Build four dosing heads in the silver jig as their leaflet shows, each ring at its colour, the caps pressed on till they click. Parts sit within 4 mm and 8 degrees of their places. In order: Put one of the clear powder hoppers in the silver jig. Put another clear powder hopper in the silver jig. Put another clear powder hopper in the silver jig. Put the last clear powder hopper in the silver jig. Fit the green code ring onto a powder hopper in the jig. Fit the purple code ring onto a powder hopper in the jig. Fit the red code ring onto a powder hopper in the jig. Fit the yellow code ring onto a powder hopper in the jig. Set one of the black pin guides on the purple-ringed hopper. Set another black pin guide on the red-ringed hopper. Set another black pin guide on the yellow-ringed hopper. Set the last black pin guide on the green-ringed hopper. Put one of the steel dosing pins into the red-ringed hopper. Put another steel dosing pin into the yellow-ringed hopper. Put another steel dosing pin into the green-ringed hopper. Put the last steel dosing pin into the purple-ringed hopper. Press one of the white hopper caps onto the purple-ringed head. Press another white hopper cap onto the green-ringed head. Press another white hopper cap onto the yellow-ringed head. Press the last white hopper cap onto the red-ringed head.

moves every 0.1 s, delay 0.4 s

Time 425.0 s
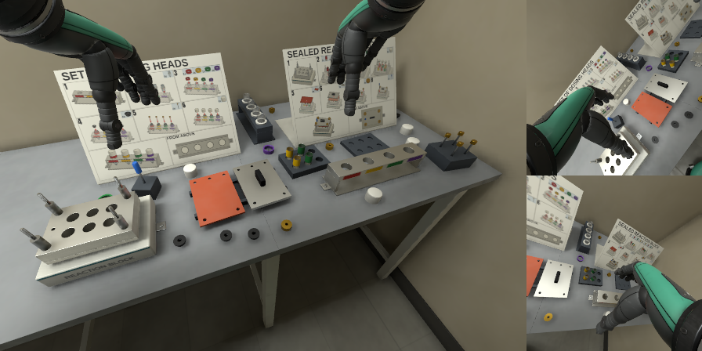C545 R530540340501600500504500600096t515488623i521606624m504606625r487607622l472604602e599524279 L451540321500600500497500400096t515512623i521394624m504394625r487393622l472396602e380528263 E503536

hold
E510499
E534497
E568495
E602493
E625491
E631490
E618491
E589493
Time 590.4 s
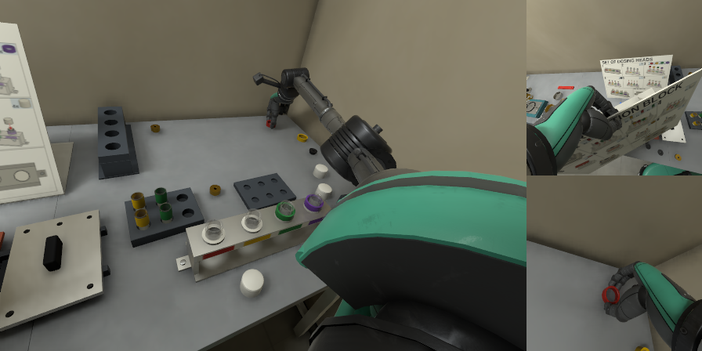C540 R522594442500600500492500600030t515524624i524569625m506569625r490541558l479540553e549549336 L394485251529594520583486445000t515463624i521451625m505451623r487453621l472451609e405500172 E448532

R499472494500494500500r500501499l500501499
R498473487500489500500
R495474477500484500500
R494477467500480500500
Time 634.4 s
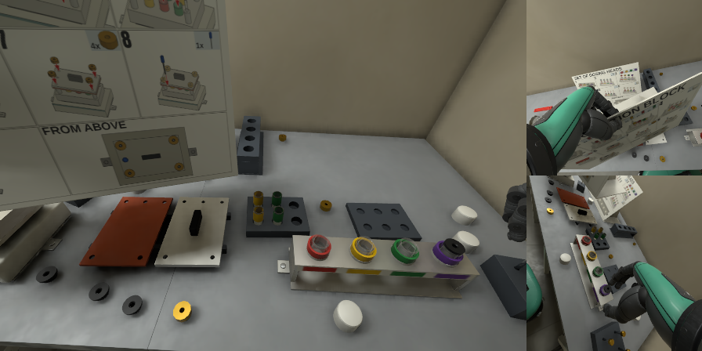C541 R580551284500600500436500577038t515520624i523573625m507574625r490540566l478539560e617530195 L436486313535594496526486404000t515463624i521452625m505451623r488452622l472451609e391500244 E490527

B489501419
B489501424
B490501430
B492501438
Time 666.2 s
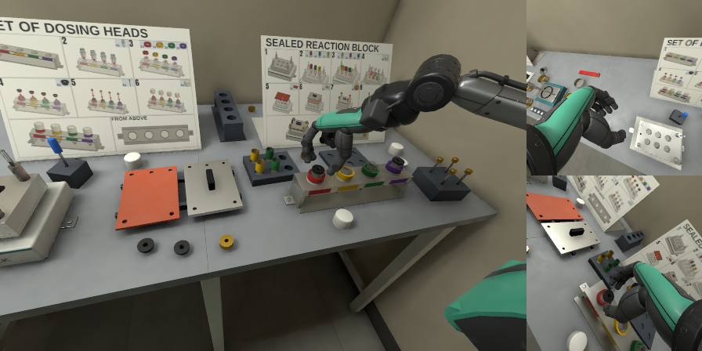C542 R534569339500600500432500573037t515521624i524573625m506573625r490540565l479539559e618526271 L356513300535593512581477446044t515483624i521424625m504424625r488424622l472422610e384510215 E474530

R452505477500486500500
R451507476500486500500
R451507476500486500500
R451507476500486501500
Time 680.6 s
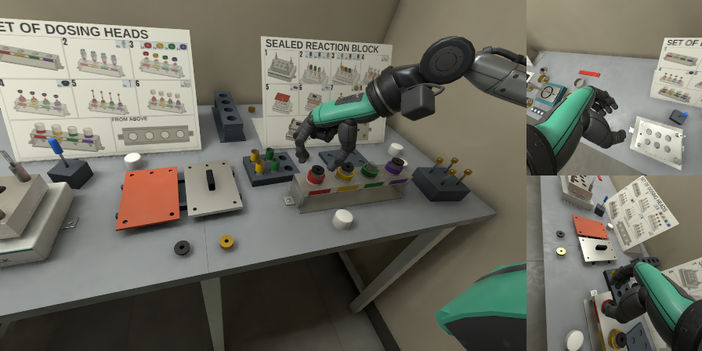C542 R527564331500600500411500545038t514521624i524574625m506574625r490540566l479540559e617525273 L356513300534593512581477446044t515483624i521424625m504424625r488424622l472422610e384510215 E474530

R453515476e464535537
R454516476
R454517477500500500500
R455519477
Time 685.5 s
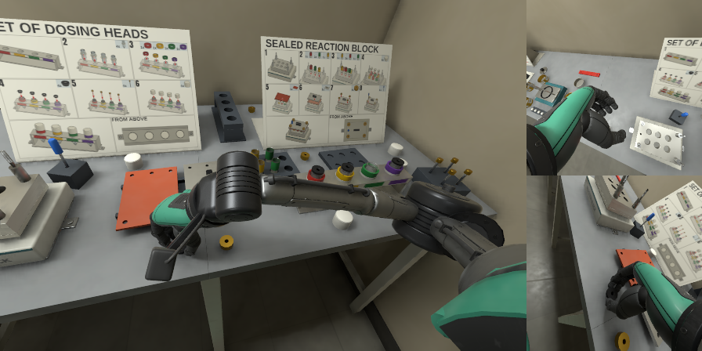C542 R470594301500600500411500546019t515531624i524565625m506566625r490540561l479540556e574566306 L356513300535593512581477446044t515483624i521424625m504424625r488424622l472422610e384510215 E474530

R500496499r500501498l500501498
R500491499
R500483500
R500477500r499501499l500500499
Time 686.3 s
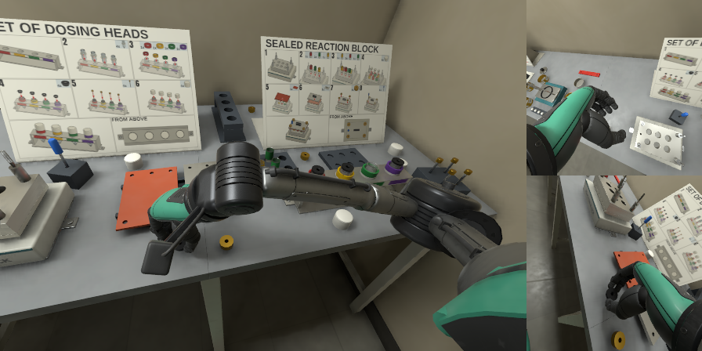C542 R470589302500600500411500546019t515530624i524564625m506565624r490541557l478542552e573565307 L356513300535593512581477446044t515483624i521424625m504424625r488424622l472422610e384510215 E474530

R543475520500504500500
R547480522500504499500
R549485523500504499500
R549488523500505500500e553466466
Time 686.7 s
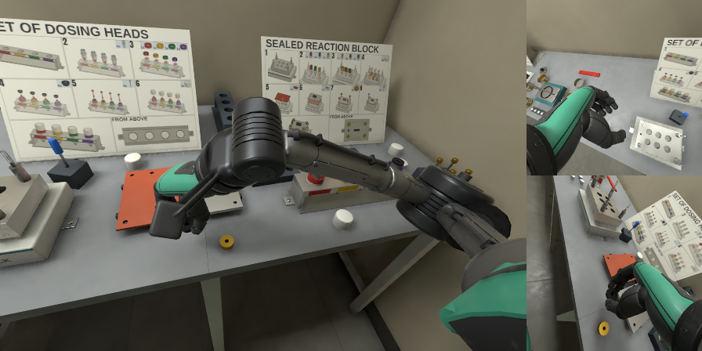C542 R476577304500600500412500547019t515530624i524564625m506565624r490542556l478542551e575561309 L356513300535593512581477446044t515483624i521424625m504424625r488424622l472422610e384510215 E474530

R550491523500505500500
R550492523500504500500
R550493523499504500500
R550493524500505500500
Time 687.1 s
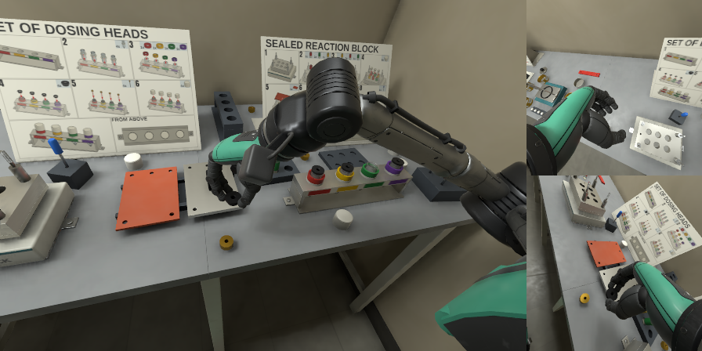C542 R495570313500600501415500553019t515530624i524564625m506565624r490542556l478542551e593552302 L356513300535593512581477446044t515483624i521424625m504424625r488424622l472422610e384510215 E474530

R550493524500505500500e520458452
R550493523500504499500e514468457
R550494523500504500500e508477463
R551495523500505499500
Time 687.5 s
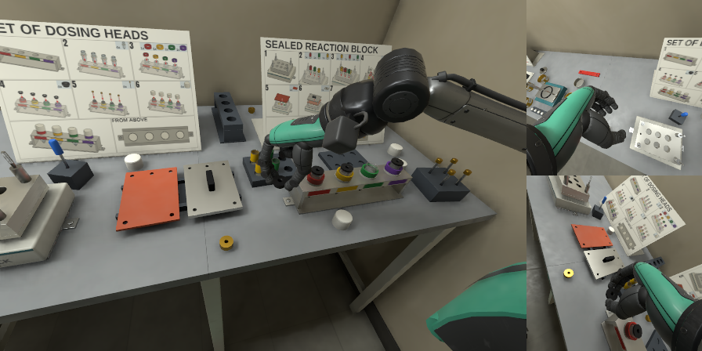C542 R515567323500600500418500558019t515530624i524564625m506565624r490542556l478542551e612534284 L355514300535593512581477446044t515483624i521424625m504424625r488424622l472422610e384510215 E474530

R551495523500505500500
R550495523500504500500
R549498523500504500500
R549502523500504499500
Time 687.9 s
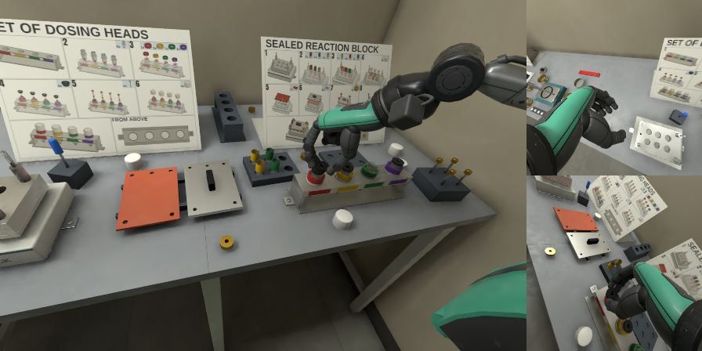C542 R535564332500600501422499563019t515530624i524564625m506565624r490542556l478542551e619519266 L356513300535593512581477446044t515483624i521424625m504424625r488424622l472422610e384510215 E474530

R544506520500505499500
R537510517500505499500
R525512511500504499500
R514512506500503500500
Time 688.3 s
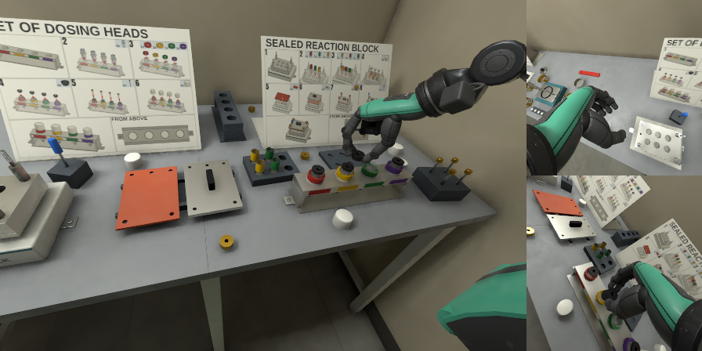C542 R555563342499600501426499568019t515530624i524564625m506565624r490542556l478542551e620515257 L356513300535593512581477446044t515483624i521424625m504424625r488424622l472422610e384510215 E474530

R505509502
hold
hold
R500499500
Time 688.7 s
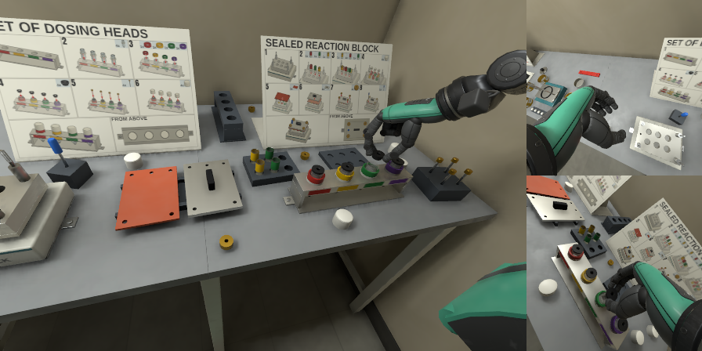C542 R568567348500600500430500572019t515530624i524564625m506565624r490542556l478542551e620516256 L356513300535593512581477446044t515483624i521424625m504424625r488424622l472422610e384510215 E474530

hold
R500500500
R498501500
R497502500
R498504500
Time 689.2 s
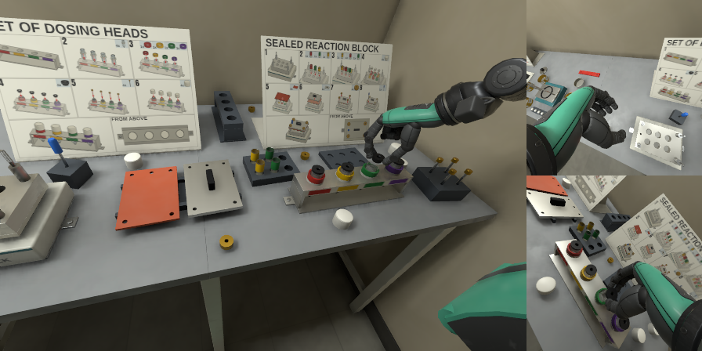C542 R569569348500600500431500573019t515530624i524564625m506565624r490542556l478542551e621516256 L356513300535593512581477446044t515483624i521424625m504424625r488424622l472422610e384510215 E474530

R500505500
R500505500
R500503500
R500503500
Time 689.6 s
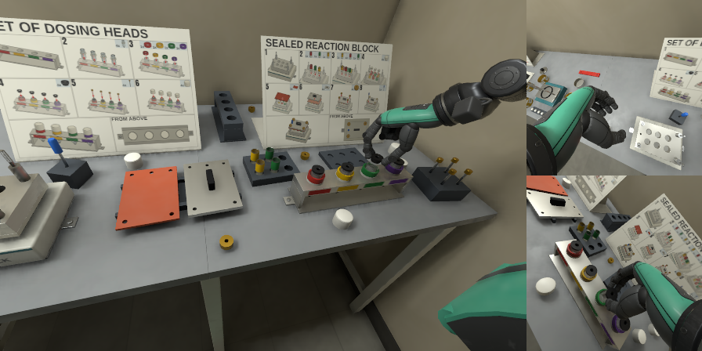C542 R568569348500600500431500573019t515530624i524564625m506565624r490542556l478542551e620516256 L356513300535593512581477446044t515483624i521424625m504424625r488424622l472422610e384510215 E474530

R500503500
R500503500
R500502500
R501502500
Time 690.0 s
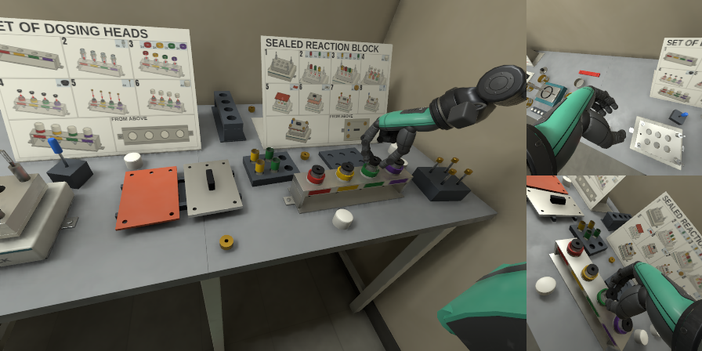C542 R568571348500600500431500573019t515530624i524564625m506565624r490542556l478542551e620516256 L356513300535593512581477446044t515483624i521424625m504424625r488424622l472422610e384510215 E474530

R500503500
R500503500
R500503499
R500503499
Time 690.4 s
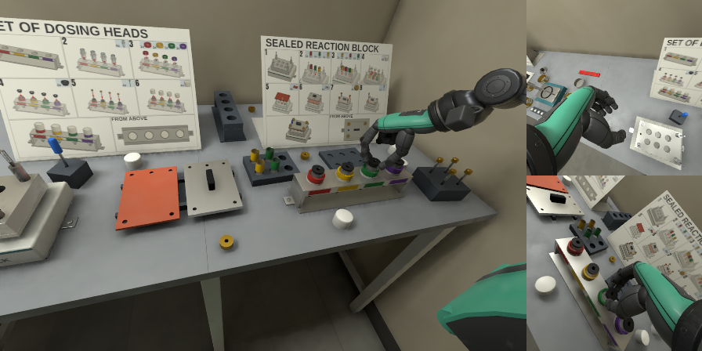C542 R568572348500600500431500573019t515530624i524564625m506565624r490542556l478542551e620516257 L356513300535593512581477446044t515483624i521424625m504424625r488424622l472422610e384510215 E474530

R500503500
R500500500
hold
hold
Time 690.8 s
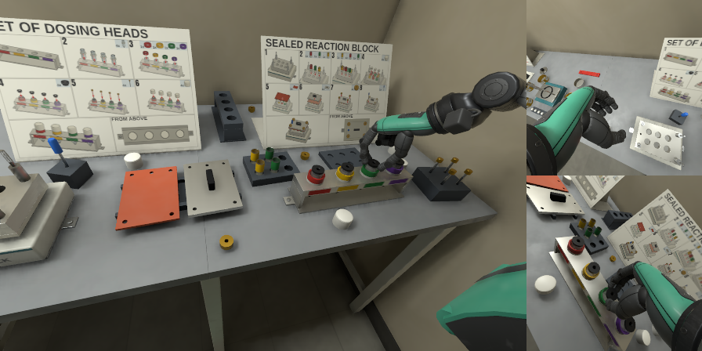C542 R568573348500600500431500573019t515531624i524564625m506565624r490542556l478542551e620516257 L356513300535593512581477446044t515483624i521424625m504424625r488424622l472422610e384510215 E474530

hold
hold
hold
Rt501507498i499496499m500498499
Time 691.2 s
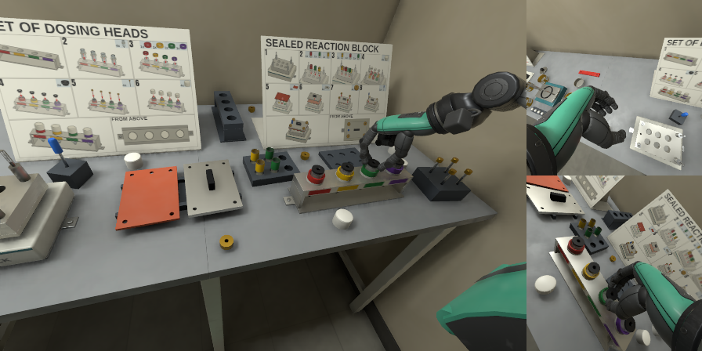C542 R568573348500600500431500573019t515530624i524564625m506565624r490542556l478542551e620516257 L356513300535593512581477446044t515483624i521424625m504424625r488424622l472422610e384510215 E474530

Rt500502500i500499500m500499500
Rt500499500i500501500m500501500
Rt500499500i500502500m500501500
Rt500498500i500502500m500502500
Rt500498500i500503500m500503500
Rt500493500i500505500m500506500r500499502l500499501
R500499500r501497503l501497503
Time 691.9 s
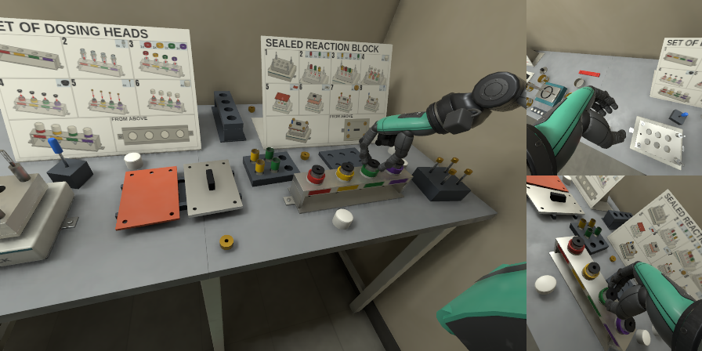C542 R568573348500600500431500573021t515529624i524565625m506566624r490542556l478542551e620516257 L356513300535593512581477446044t515483624i521424625m504424625r488424622l472422610e384510215 E474530

Rm500503501r500499506l501498505
Ri500501500r500500504
Ri500501500r500499503l500500502
Rr500500502l500500502
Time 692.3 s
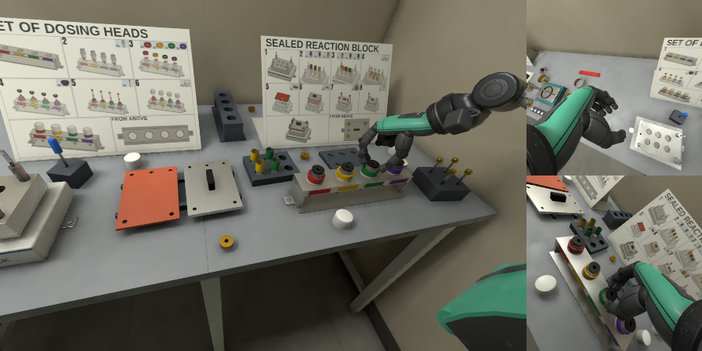C542 R568573348500600500431500573028t515526624i524569625m506569624r490542557l478541551e620516257 L356513300535593512581477446044t515483624i521424625m504424625r488424622l472422610e384510215 E474530

R500499500r500500502
R500496500r500500502
R500493500r500500502l501500502
R500489499r500500502
R502486500t501503500i500497500m500496500l500500502
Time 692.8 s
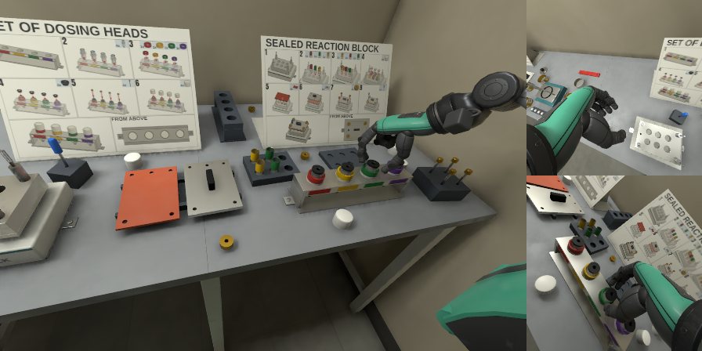C542 R568573348500600500431500573036t514521624i524572625m506572625r490540563l478539556e620516257 L356513300535593512581477446044t515483624i521424625m504424625r488424622l472422610e384510215 E474530

R507482501t501504500i500496500m500495500l500500501
R516482504i500496500m500495500
R529486507t500500501i500499500m500499500
R541491511t500503500i499499500m500498499r500500499l500500499
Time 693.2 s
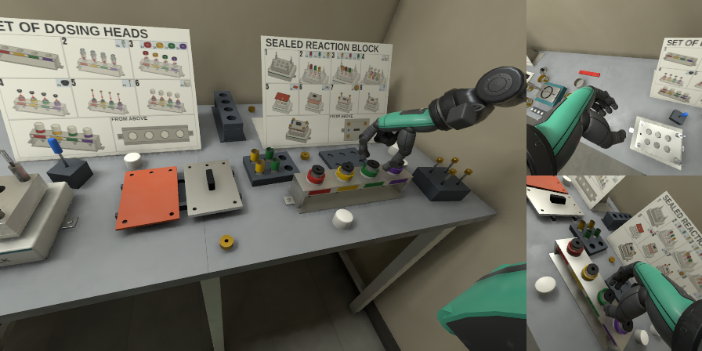C542 R568571348500600500431500573036t514521624i524572625m506572625r490540565l479539559e620516256 L356513300535593512581477446044t515483624i521424625m504424625r488424622l472422610e384510215 E474530

R548496513t500502500i500498500m500499500r500501500l501500500
R550500514t500503499i500499500m500498500l501500500
R550503514t499500500i500501500m500500501r500500501
R550506514i500500501m500501500
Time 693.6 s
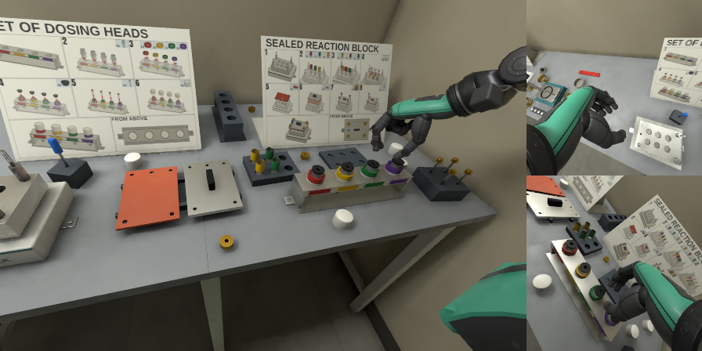C542 R574564350500600500431500573028t515525624i524568625m506567625r490540566l479539560e621516255 L356513300535593512581477446044t515483624i521424625m504424625r488424622l472422610e384510215 E474530

R549507513i500499500
R546508512500500500500
R540509511
R532509509t501500500
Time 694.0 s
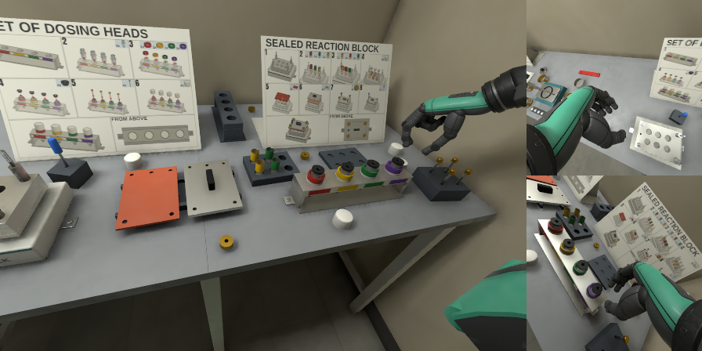C542 R594564356500600500431500573024t515527624i524567625m506566625r490541566l479539559e621519257 L356513300535593512581477446044t515483624i521424625m504424625r488424622l472422610e384510215 E474530

R520509505
R511508503
R505505501
hold
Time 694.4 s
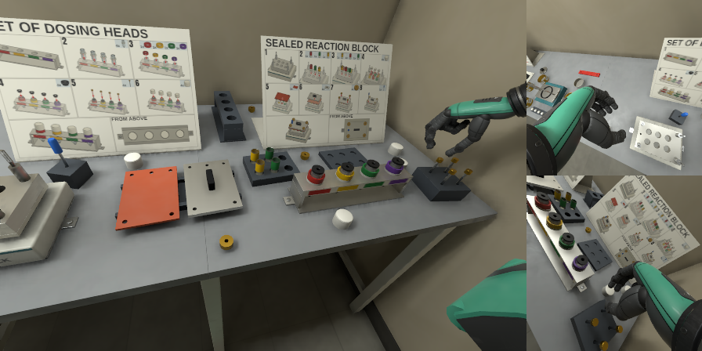C542 R612567361499600500431499573025t514526624i524566625m506567625r490540566l479539559e620523263 L356513300535593512581477446044t515483624i521424625m504424625r488424622l472422610e384510215 E474530

hold
R500501499
R500503498
R500507498
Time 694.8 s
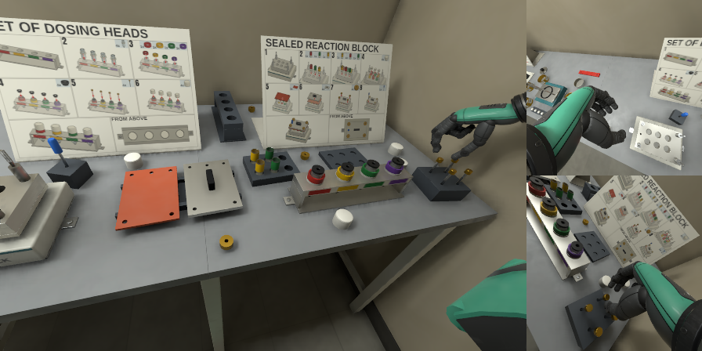C542 R618570363500600500431500573025t515526624i524566625m506567625r490540566l479539559e620525266 L356513300535593512581477446044t515483624i521424625m504424625r488424622l472422610e384510215 E474530

R500510499
R500511500
R500510500
R500506500
R500502500
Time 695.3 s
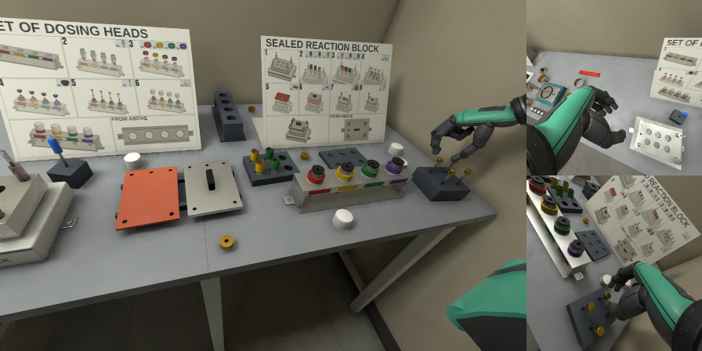C542 R618572362500600500431500573025t515526624i524566625m506567625r490540566l479539559e620524266 L356513300535593512581477446044t515483624i521424625m504424625r488424622l472422610e384510215 E474530

hold
Rt500505500i500496500m500495500
hold
Ri500496500m500495500
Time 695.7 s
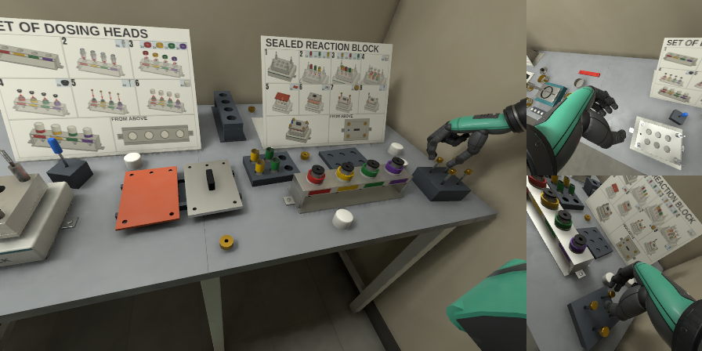C542 R618576362500600500431500573025t515526624i524566625m506567625r490540566l479539559e620525266 L356513300535593512581477446044t515483624i521424625m504424625r488424622l472422610e384510215 E474530

Rt500504500i500496500m500495500
Rt500504500i500496500m500495500
Rt500504500i500496500m500495500
Rt499504500i500496500m500495500
Rt499499500i500496500m500499500
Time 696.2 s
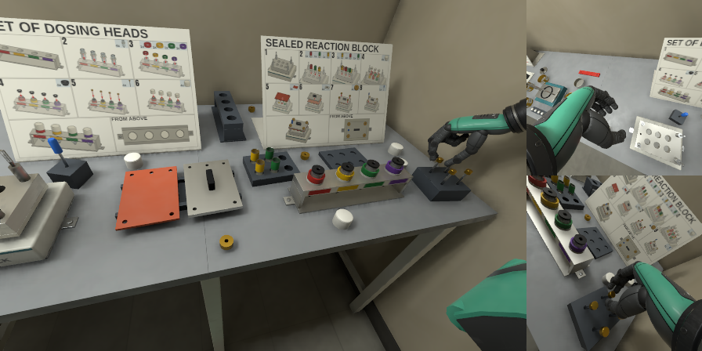C542 R618576362500600500431500573017t515531624i524563625m506562625r490540566l479539559e620525266 L356513300535593512581477446044t515483624i521424625m504424625r488424622l472422610e384510215 E474530

Ri500495500
Rt500505499i500499500m500498499r500500499
Rt501511497i499499499m500495498r500500497l500500498
Rt501508498i499501499m500497499l500500497
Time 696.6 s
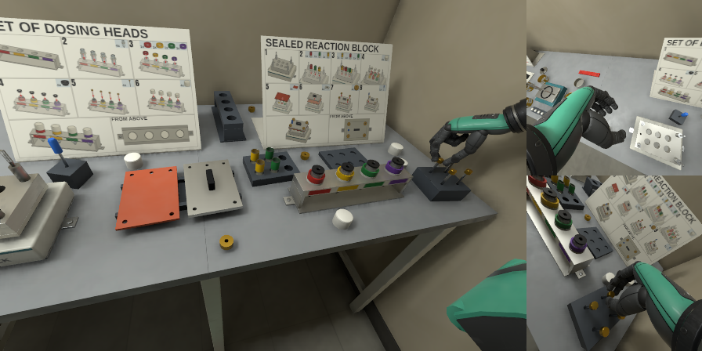C542 R618576362500600500431500573008t515534625i524558625m506557626r490540566l479539559e620525266 L356513300535593512581477446044t515483624i521424625m504424625r488424622l472422610e384510215 E474530

Ri499498499m500497499r500500497
Ri499496499m500496499r500500497l500500497
Rr500500497
Rm500496498r500500497l500501498
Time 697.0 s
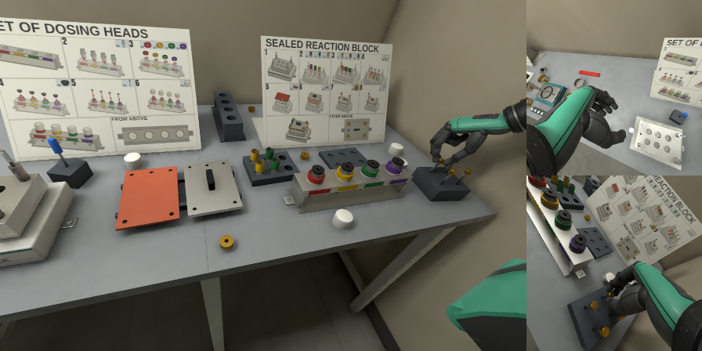C542 R618576362500600500431500573007t515535624i524557626m506556625r490540565l479539559e620525266 L356513300535593512581477446044t515483624i521424625m504424625r488424622l472422610e384510215 E474530

Rt500507498r500501498
Rl500501499
R500496500r500501498l500501499
R500491500l500501499
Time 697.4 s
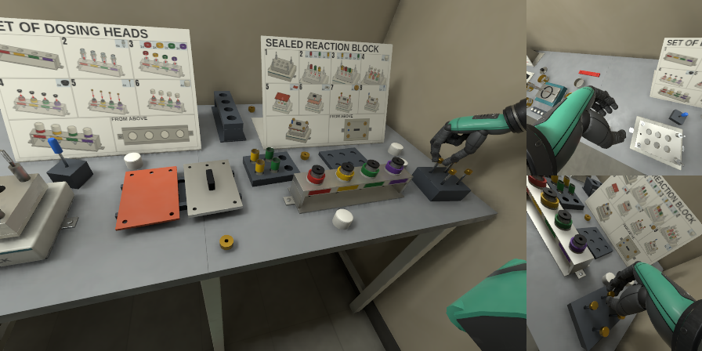C542 R618576362500600500431500573006t515535624i524557626m506556626r490540561l479539555e620525266 L356513300535593512581477446044t515483624i521424625m504424625r488424622l472422610e384510215 E474530

R500485499r499501498l500501499
R500480499t500508498
R500476499l500500499
R499473500r500501499
R494470499500501500500
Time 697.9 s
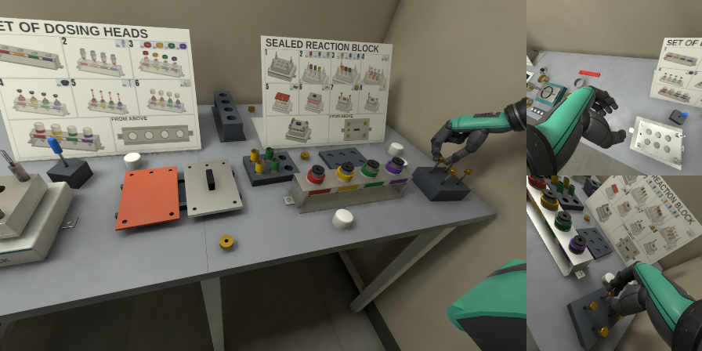C542 R618574362500600500431500573006t515535624i524557626m507556625r490541558l478541553e620525266 L356513300534593512581477446044t515483624i521424625m504424625r488424622l472422610e384510215 E474530

R486467497
R473468493500502500500
R462472490500503500500
R454479488500503500500
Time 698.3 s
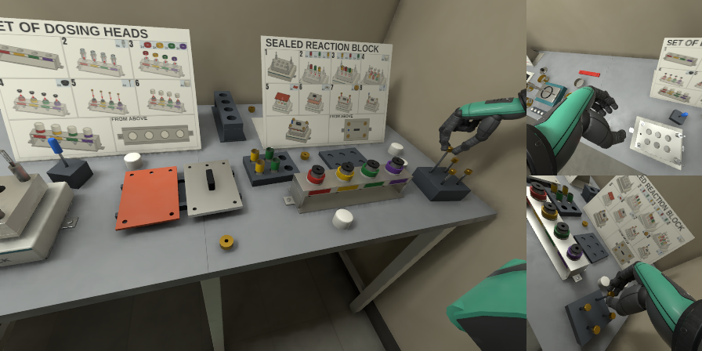C542 R618565362500600500431500573006t515535624i524557626m507556625r490542557l478541552e620524266 L356513300534593512581477446044t515483624i521424625m504424625r488424622l472422610e384510215 E474530

R451484488500503500500i499496498m499495498l500501499
R449488488r500501499
R449491488500502501500
R449493488500503501500t500508497m500496498
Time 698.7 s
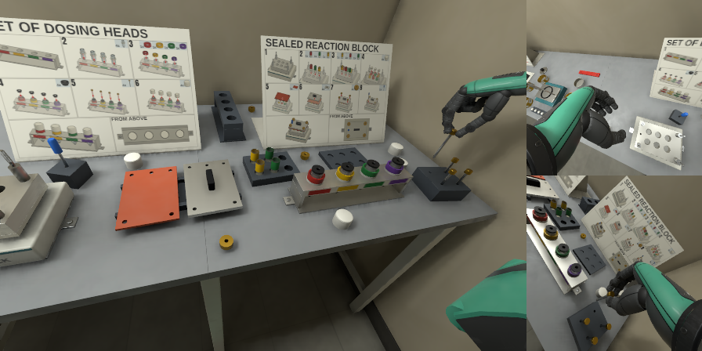C542 R609553360500600500433500575006t515535624i524557626m507556625r490543557l478541552e620521262 L356513300534593512581477446044t515483624i521424625m504424625r488424622l472422610e384510215 E474530

R448495488500503501500
R448496487500503500500
R448496487500503500500
R448496488500503501500
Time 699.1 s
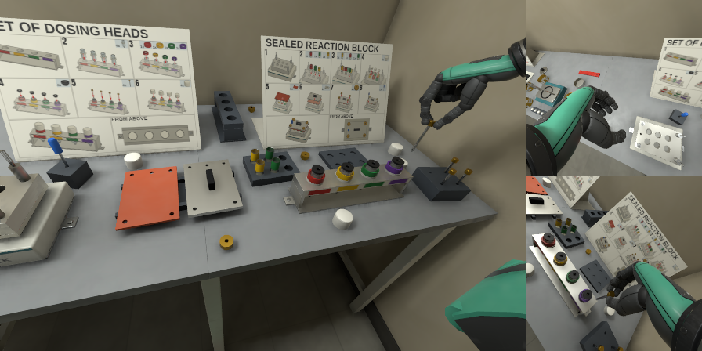C542 R588548355501600501436500577006t515535624i523557625m506555625r490543556l478542551e621518258 L356513300534593512581477446044t515483624i521424625m504424625r488424622l472422610e384510215 E474530

R448496488500503501500
R449497488
R451498488500502500500
R457499490500503501500
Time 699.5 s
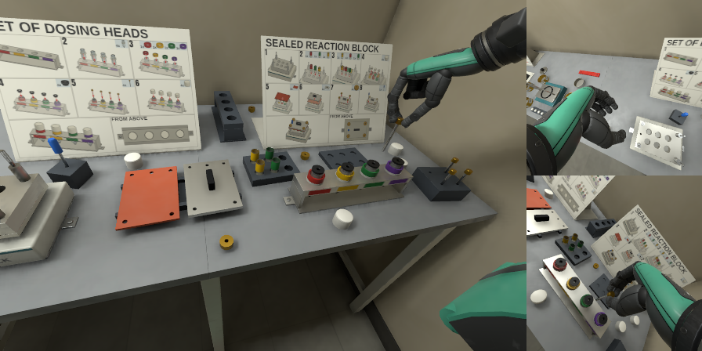C542 R568546350501600501439500580006t515535624i523557625m506555625r490543556l478542551e620516258 L356513300534593512581477446044t515483624i521424625m504424625r488424622l472422610e384510215 E474530

R464500492500503501500
R474502494500502501500
R483504496
R492502498500501500500
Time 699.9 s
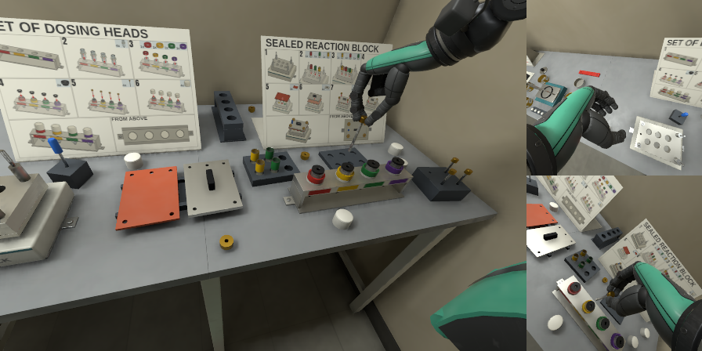C542 R547545345501600501442500581006t515535624i523557625m506555625r490543556l478542551e618518267 L356513300534593512581477446044t515483624i521424625m504424625r488424622l472422610e384510215 E474530

hold
hold
hold
hold
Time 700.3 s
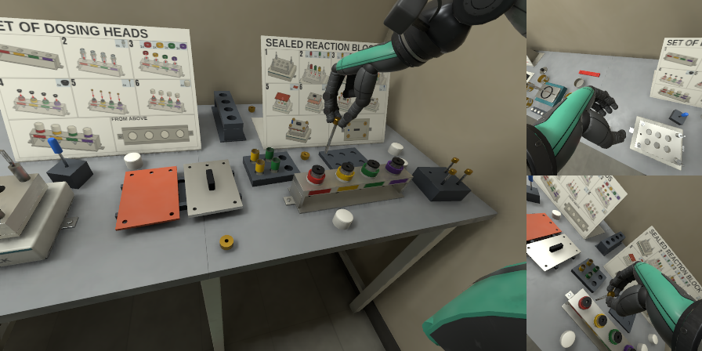C542 R535546342500600501445499583006t515535624i523557625m506555625r490543556l478542551e616524276 L356513300534593512581477446044t515483624i521424625m504424625r488424622l472422610e384510215 E474530

hold
R501500500
hold
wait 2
R499501497
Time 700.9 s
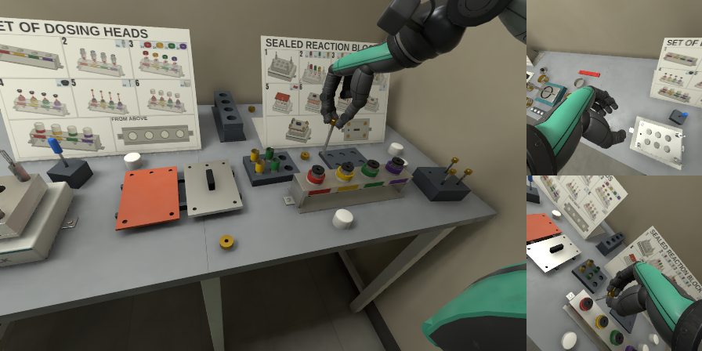C542 R535546342500600501445499584006t515535624i523557625m506555625r490543556l478542551e616525277 L356513300535593512581477446044t515483624i521424625m504424625r488424622l472422610e384510215 E474530

R498504494
R497507493501500499500
R498510493
R499512496
R500512498
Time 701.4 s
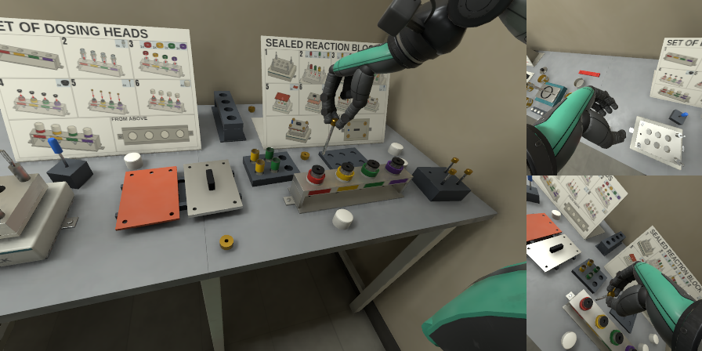C542 R535546342500600501445499584006t515535624i523557625m506555625r490543556l478542551e616525276 L356513300535593512581477446044t515483624i521424625m504424625r488424622l472422610e384510215 E474530

R500512500
R500512500
R500515500
R500518500t499508498i500496499
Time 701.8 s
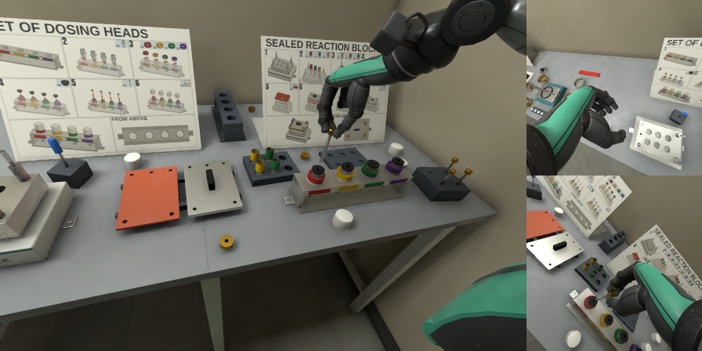C542 R534550339501600502445499584006t515535624i523557625m506555625r490543556l478542551e617521273 L356513300535593512581477446044t515483624i521424625m504424625r488424622l472422610e384510215 E474530

R500521500
R500522500
R500522500
R500520500
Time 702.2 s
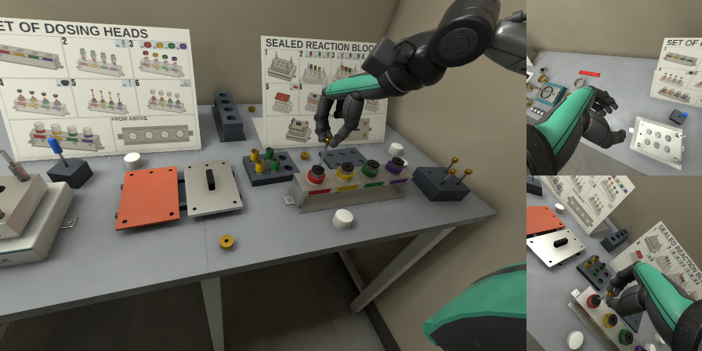C542 R534556339501600501445499584006t515535624i523557625m506555625r490543556l478542551e617520271 L356513300535593512581477446044t515483624i521424625m504424625r488424622l472422610e384510215 E474530

R500516500
R500512500
R500508500
R500505499
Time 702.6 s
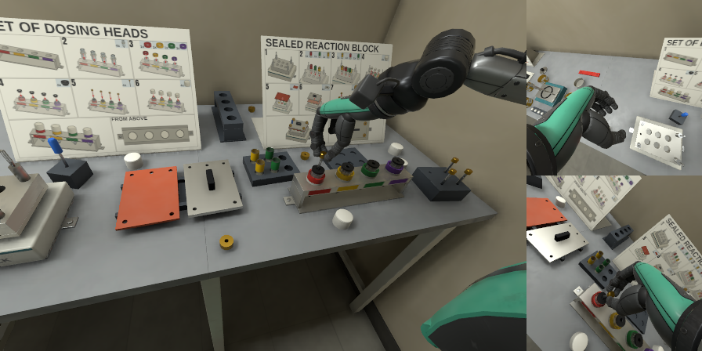C542 R534564339501600501445499584006t515535624i524557625m506556625r490543556l478542551e617518270 L356513300535593512581477446044t515483624i521424625m504424625r488424622l472422610e384510215 E474530

hold
hold
hold
Rt500504499i499498499m500498499
